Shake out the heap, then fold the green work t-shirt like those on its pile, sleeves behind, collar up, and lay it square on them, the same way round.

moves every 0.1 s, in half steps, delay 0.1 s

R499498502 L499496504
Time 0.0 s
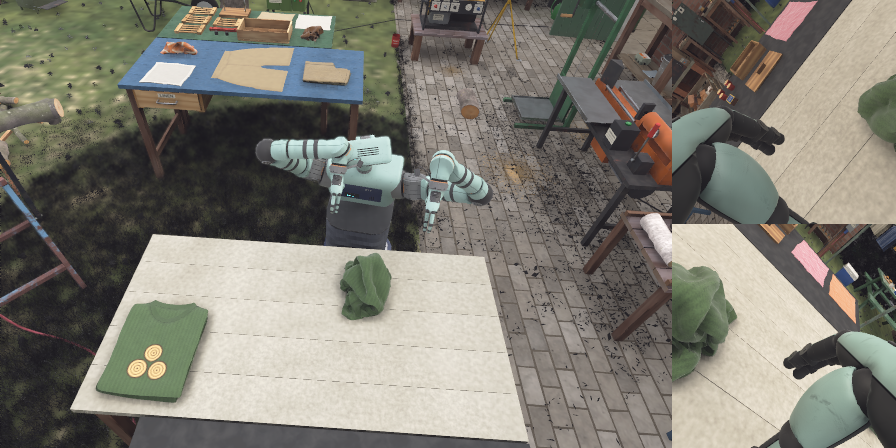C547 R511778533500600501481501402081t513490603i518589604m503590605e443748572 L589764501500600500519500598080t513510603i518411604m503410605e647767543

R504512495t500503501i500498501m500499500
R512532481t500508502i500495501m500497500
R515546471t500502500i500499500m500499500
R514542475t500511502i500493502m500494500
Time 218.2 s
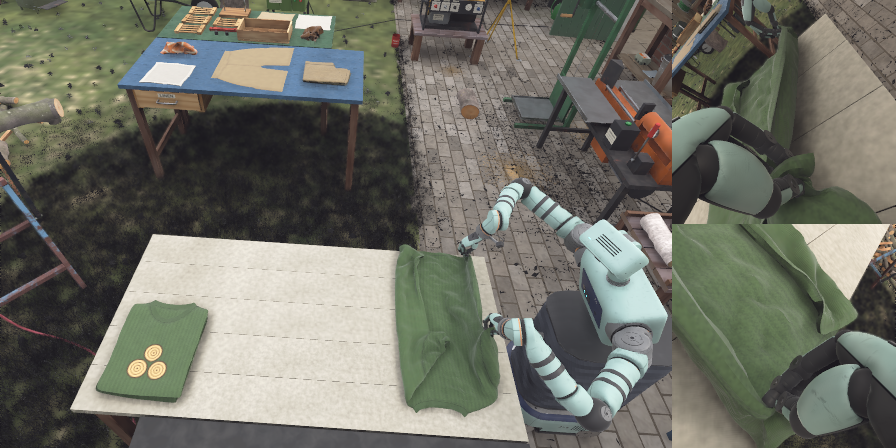C547 R645827516520598498402520505000t511546598i518542603m507550606e705789575 L641813421500600500526500403000t512463602i518452605m501457603e692799351

R480496503500498494500 L467490498499486502500
R480496503500498494500 L466494500499484502500
R480498501500500494500 L463498501501484503500
R478500500501500492500 L461502502500484500500
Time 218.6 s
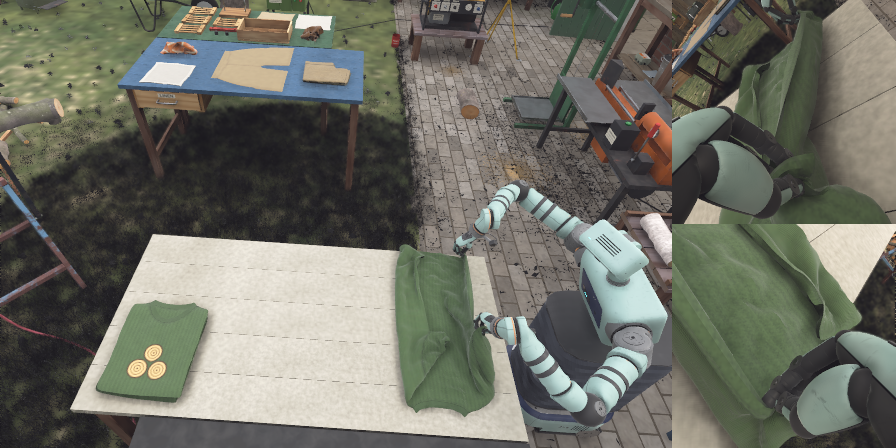C547 R640827516525597499403525504000t511546598i518542603m507550606e702789572 L633812421500600500536500407000t512463602i518452605m501457603e689798354

R478504502499500491500 L461508502500484500500i498527485
R480506503499500491500 L459512502499484502500
R480508503501500492500 L459514502499482502500t506467478m503510495
R480508501501500492500 L461516500499482502500
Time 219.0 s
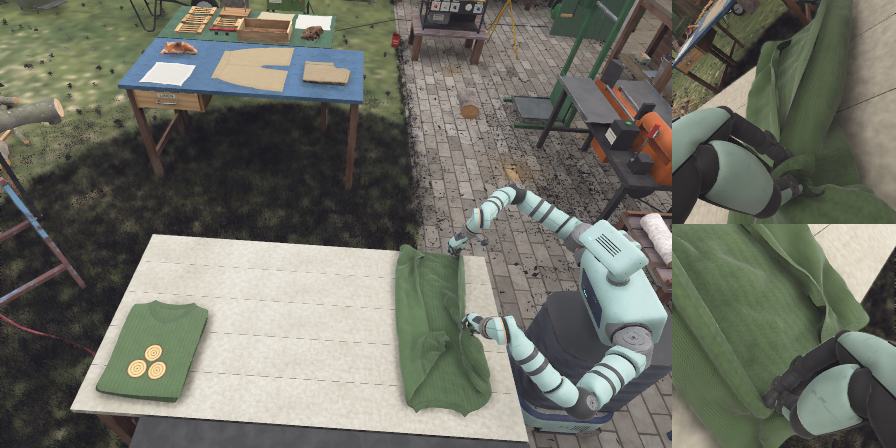C547 R635828516532595498405532504000t511546598i518542603m507550606e698790568 L623815421500600500546500411000t512463602i518452605m501457603e686799358

R482508502498500493500 L464518499501484503500
R484510503498500493500 L468518501501484503500
R484510503501500492500 L470520501500484500500t506466477
R486510503501500492500 L472522500500486500500i497528484m503511494
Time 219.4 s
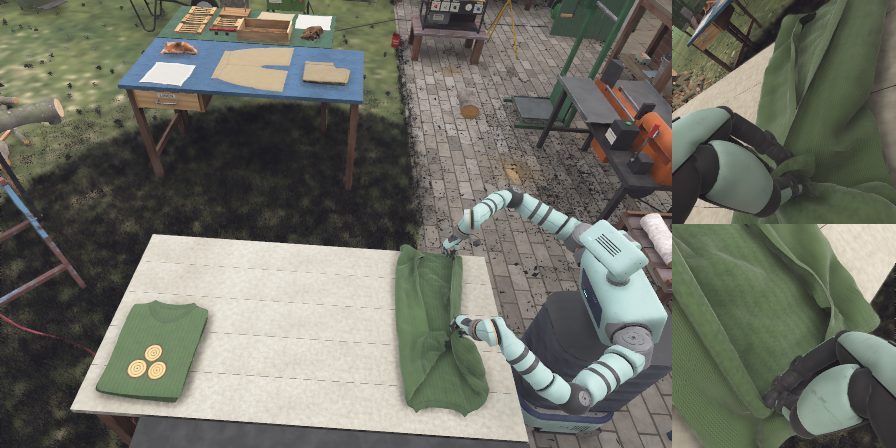C547 R631831516538592498408538504000t511547598i518542603m507550607e694791564 L615820422500600501557501418000t512462603i518452605m501457604e683801362

R487512501500500494500 L475522499499486502500
R489512502500500496500 L478524500499486502500
R491512501500500496500 L480524501499488502500m501512493
R493512502500500494500 L483522500499490502500
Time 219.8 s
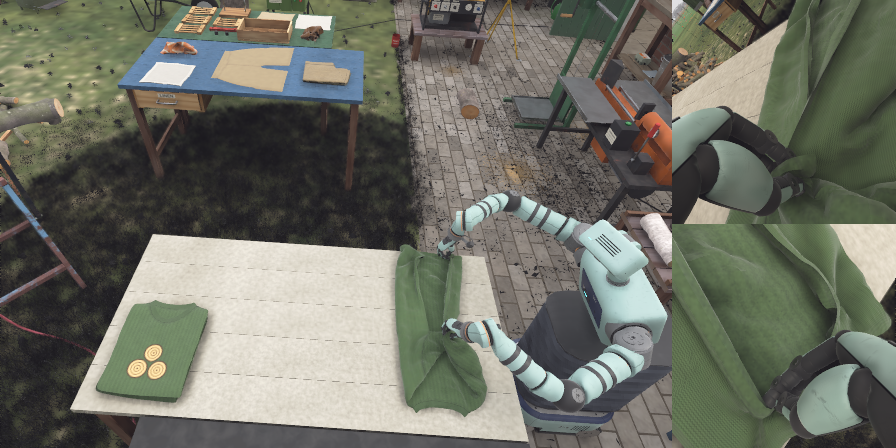C547 R628834517543590497410543504000t511547598i518542603m507550607e691793560 L609825422500600500565500424000t513462603i519452605m504456604e681803365

R493510502 L487520500500490500500
R493510502501500496500 L490518498500490500500
R497508503 L492514499499492502500
R499506502501500498500 L494512500499494502500
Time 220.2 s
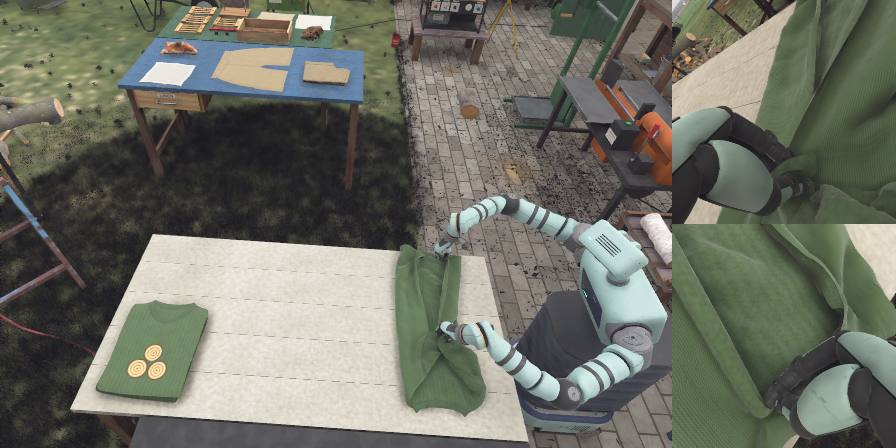C547 R626837516546589498412546504000t511547598i518542603m507550607e689794557 L606830422500600500570500428000t513462603i519452605m504456604e681805366

R499502502 L498506499
R501498503
hold
hold
hold
